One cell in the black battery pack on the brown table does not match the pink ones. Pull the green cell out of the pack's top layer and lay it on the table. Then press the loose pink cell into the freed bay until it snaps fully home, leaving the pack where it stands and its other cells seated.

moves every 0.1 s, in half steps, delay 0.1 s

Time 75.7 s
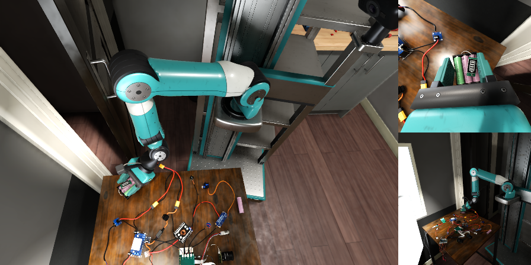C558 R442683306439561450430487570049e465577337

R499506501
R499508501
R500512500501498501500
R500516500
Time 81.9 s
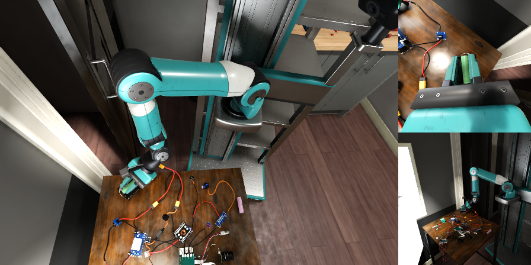C558 R443680304437559450427476564019e467575335

R501500499
R501500499500500500491
hold
R500500500
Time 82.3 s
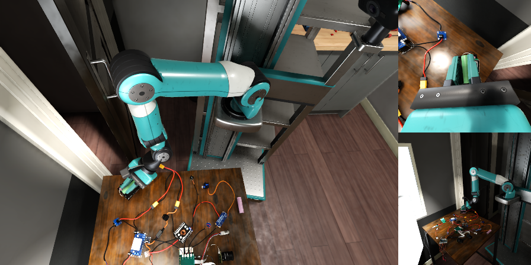C558 R443680304437559450427476564015e468575334

hold
R500500500500500500494
R500500500500500500504
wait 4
R504486496499500499500
R514478488496500493500
R533486471490500488500
R547504459485500483500
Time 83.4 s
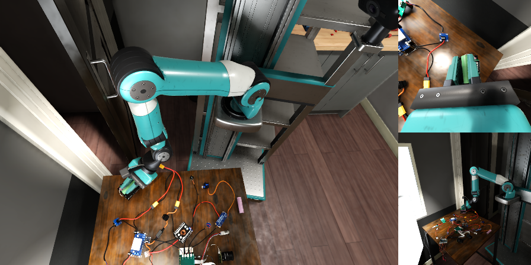C558 R444678303438560449427478564015e469572334

R543528463485500483500
R530544474490500488500
R517550485494500492500
R507544496
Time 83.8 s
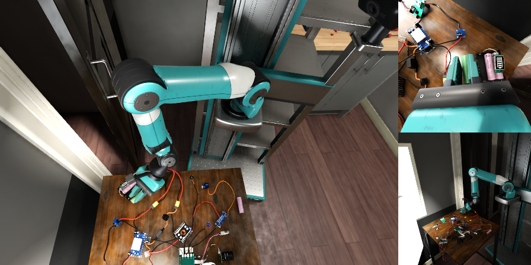C558 R453683296444561444425492566015e470577328

R501532501499500499500
R500518500
R500506500
hold
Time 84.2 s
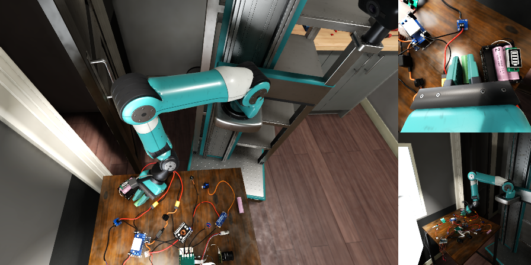C558 R453690295445561443425495566015e467585328

hold
R500500500500500500500
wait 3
R500500500500500500510
R500500500500500500509
hold
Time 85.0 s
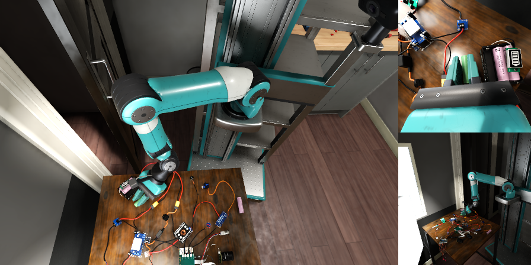C558 R453690295445561443425495566025e467585328

hold
hold
hold
R500498500
R500492500e500492500
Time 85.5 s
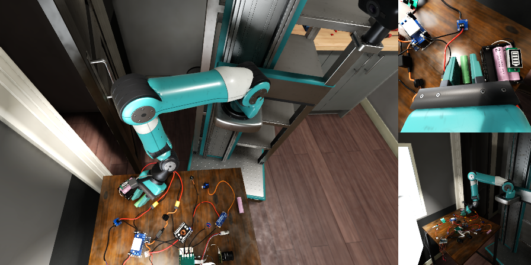C558 R453690295445561443425495566024e467585328

R500480500e500480500
R500468500e500470500
R500460500e500460500
R500452500e501452499
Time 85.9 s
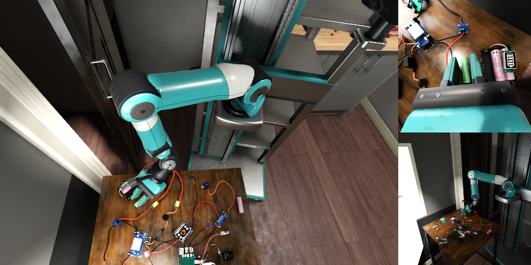C558 R453686295445561443425494566024e467581328

R500448500e503446500
R500452500e503452500
R500458500e501456499
R501462499e500462500
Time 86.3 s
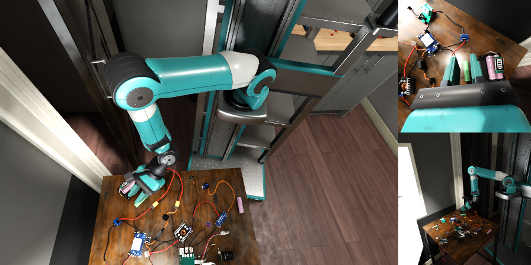C558 R453674295445561443425494566024e468568328

R501458499e500460500
R500456500e500458500
R500456500e500456500
R500458500e500460500
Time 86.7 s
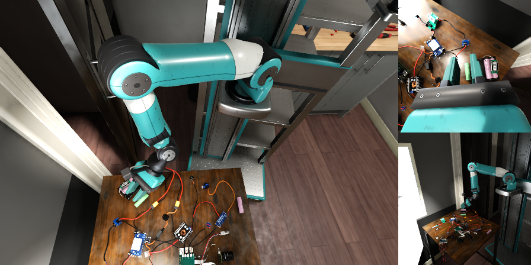C558 R453666295445561443425495566024e468561328

R500460500e500460500
R500462500e500462500
R500464500e500464500
R500464500e499464501
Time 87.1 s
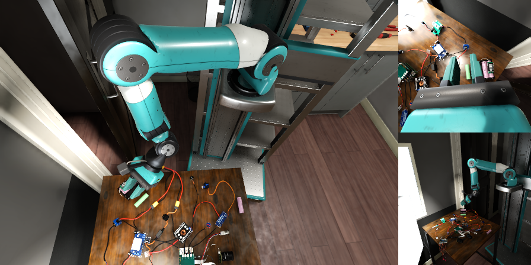C558 R453657295445561443425494566024e468551328

R500464500e499464501
R500460500e500460500
R500458500e500460500
R501458501e500458500
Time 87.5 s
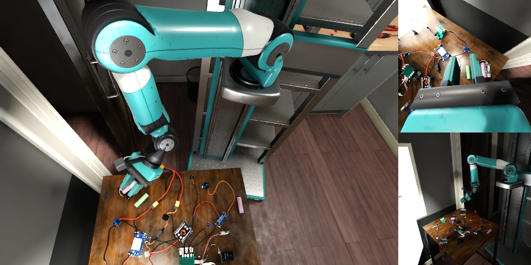C558 R453650295445561443425495566024e468545328

R500464500e500464500
R500466500e499466499
R500472500e496474499
R500484500
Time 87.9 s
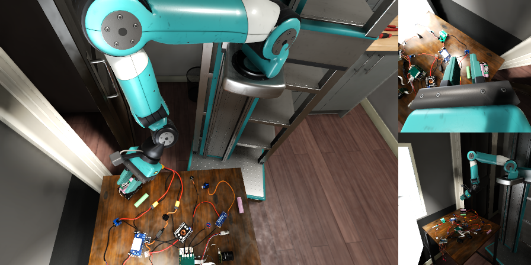C558 R453641295445561443425494566024e467535328

hold
hold
hold
hold
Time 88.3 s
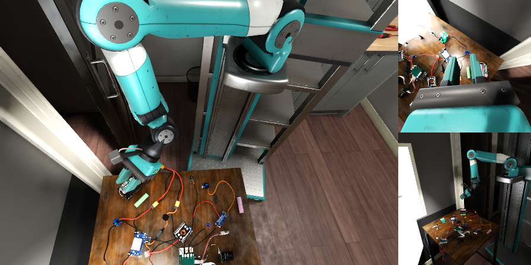C558 R453640295445561443425495566024e467535328

R511502494500498500516
R524506487501494499500
R540514475501490496500
R558522464501486493500
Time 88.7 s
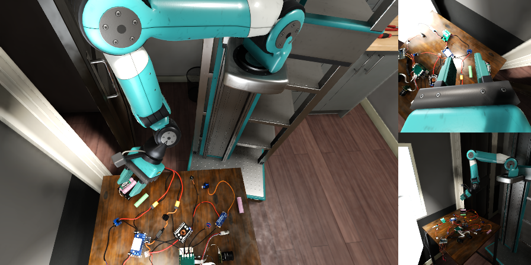C558 R457641293447562442423495564040e468536326

R582530457501480493500
R596532456503476491500
R602534459505476491500
R606534463505476491500
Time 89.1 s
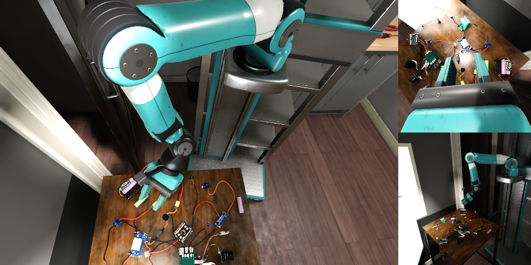C558 R477648283462566435413499550040e475543312

R608534470504476490500
R607532477504474490500
R606532484505474491500
R607530491507476493500
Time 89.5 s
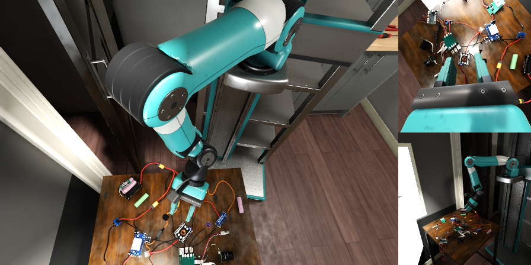C558 R497655278476570433407503535040e483549303

R605528497507476493500
R603528504507476493500
R602530511507476493500
R599528514505476494500
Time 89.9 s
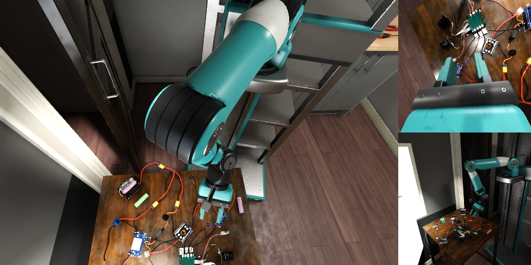C558 R519661278492574433402506519040e496556293

R595526521507478493500
R596526527508478494500
R584522530507478496500
R567520528507482496500
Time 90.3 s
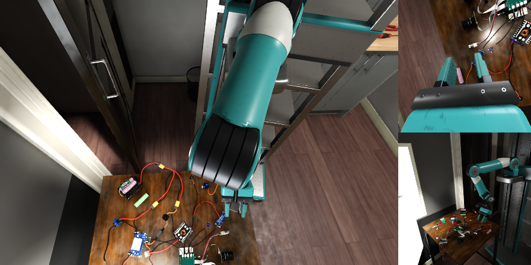C558 R540667282506578437401510503040e510563286

R547528523504486496500
R534538513503490497500
R513548507
R506552503
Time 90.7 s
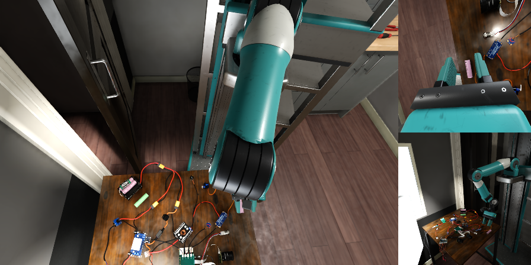C558 R549675286513579440401512494040e520573284

R499534501
hold
hold
hold
R500500500
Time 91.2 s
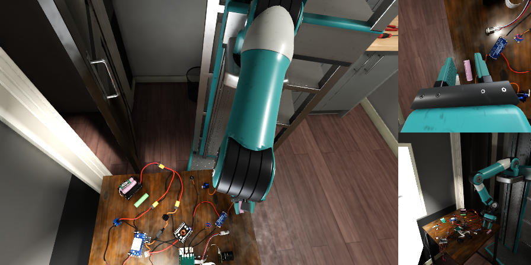C558 R549679286513579440401512494040e520576284

R501504501500500500485
R502518507500498500500
R502534513500496500500
R503542514500496500500
R505542513500496500500
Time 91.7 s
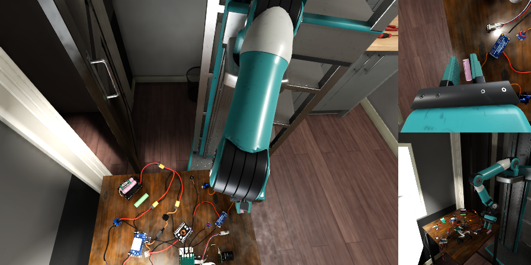C558 R549683288514579441401512493025e519581286

R503534508
R503520503
R503510500
hold
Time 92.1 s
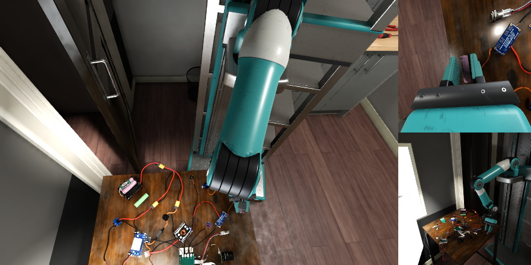C558 R550690290515579441401512491025e520588288

hold
hold
R500500500500500500484
hold
hold
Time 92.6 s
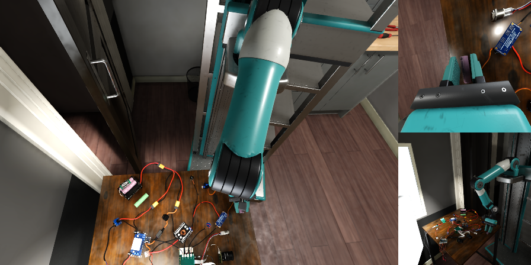C558 R550691289515579441401512491016e520588288

hold
hold
R500500500500500500493
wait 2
R500492500
R500484500
R500472500
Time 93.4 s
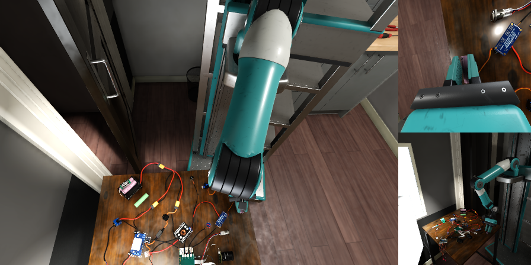C558 R550689289515579441401512491015e520587288

R501460499
R500444500
R497438497
R490442493500502500500
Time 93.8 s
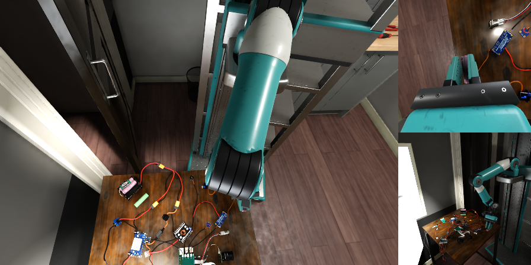C558 R550678289515579441401512491015e517579286

R481456488499504499500
R464472483499508499500
R450488477500512497500
R438500475501516499500
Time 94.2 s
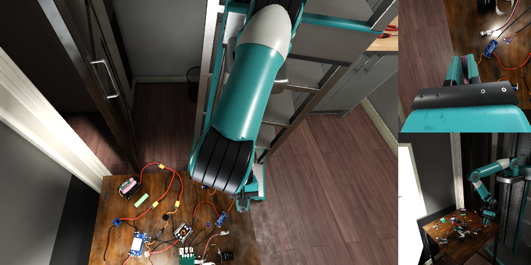C558 R543672286513579440401513497015e509571287

R430506475503518500500
R423508477503518500500
R415508480501520501500
R410506484503522503500
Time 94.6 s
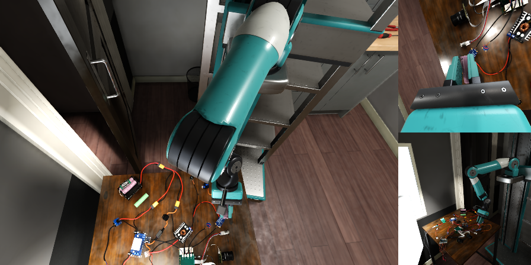C558 R527674281505580440401514510015e499566291

R408504487504522504500
R402502493506524503500
R398502497506526503500
R393498503506528505500
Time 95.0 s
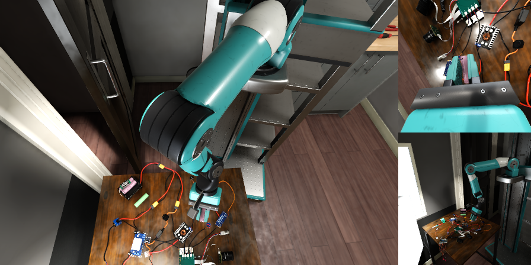C558 R506674280493582443405511528015e490560297

R391496507507528507500
R387492515507530507500
R386490519507530507500
R385488526506532508500
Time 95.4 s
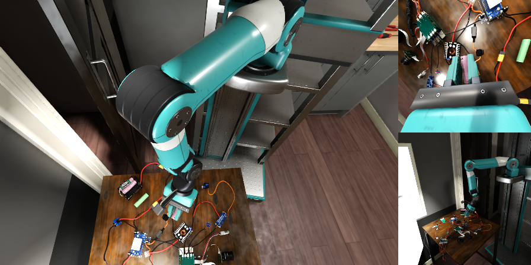C558 R482673283478584450412505548015e482555303

R390488529506530508500
R403494533506526508500
R417500532507518510500
R436508530509510511500
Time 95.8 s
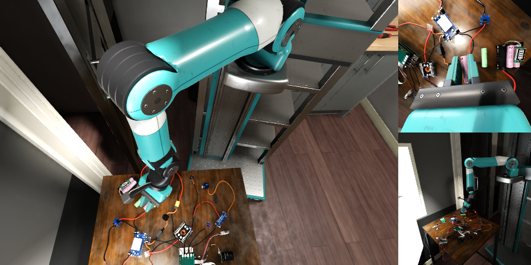C558 R463672289465584458422499563015e477552308

R450516530510506512500
R463518525509502511500
R472516521506500508500
R482510516504500507500
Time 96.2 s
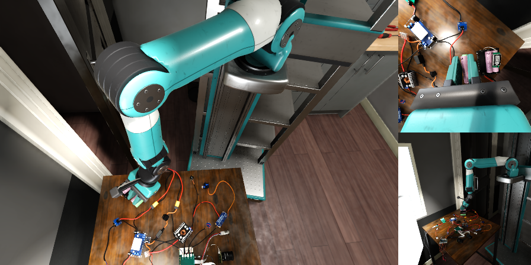C558 R453675294457583465425489565015e474555312

R489506509
hold
hold
hold
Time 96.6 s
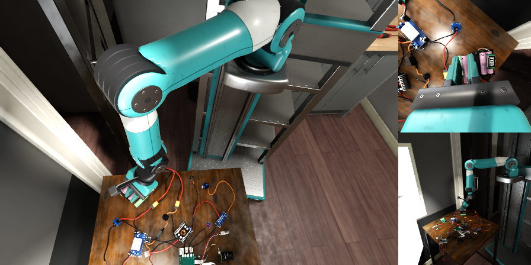C558 R450676296455583466425486565015e473557313

R493504507509498503500
R483510515514496505500
R474514522519496507500
R471516525520496508500
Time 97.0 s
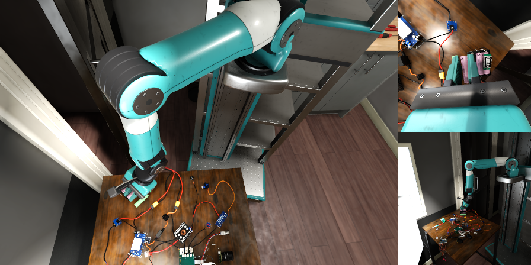C558 R448678298454584471424480562015e474557313

R479516516514498505500
R493516507506500503500
R499510501501500501500
hold
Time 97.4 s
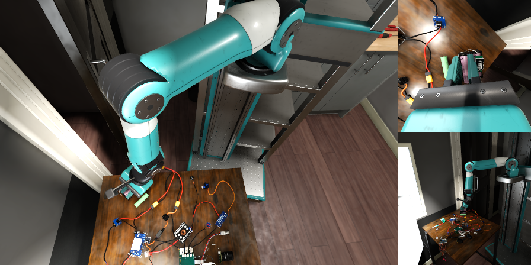C558 R445681301452585477424473560015e474561313

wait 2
R500500500
R500504500
R500508500
R500506497
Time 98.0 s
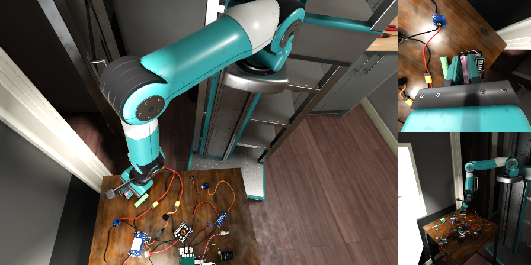C558 R445682301452585477424473559015e474562313

R500504497497500503500
R500504500492500509500
R500506503486500512500
R501508501486500512500
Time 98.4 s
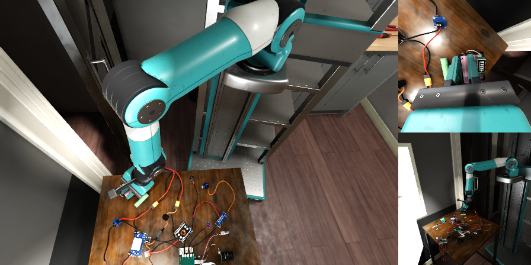C558 R444683301448582474425472560015e474564313

R501508501489500509500
R501510501
R501512501
hold
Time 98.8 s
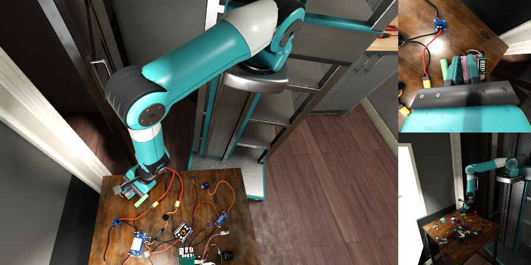C558 R445684301444577469427472562015e474568314

R500500500
hold
hold
hold
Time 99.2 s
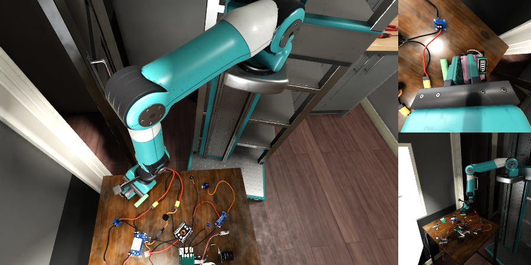C558 R445684301444577469427472562015e474568314

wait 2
R500500500500500500510
R500500500500500500503
R501498501497500497500
R503488500493500493500
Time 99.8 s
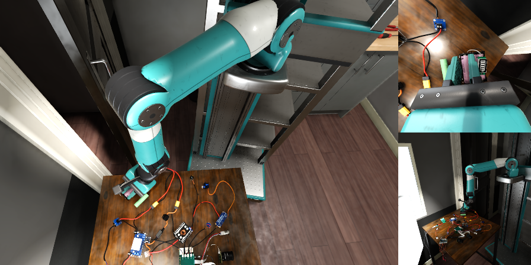C558 R445684301445577469427473562018e473567314

R503482500490500490500
R500486500488500486500
R496492502487500485482
R497498500
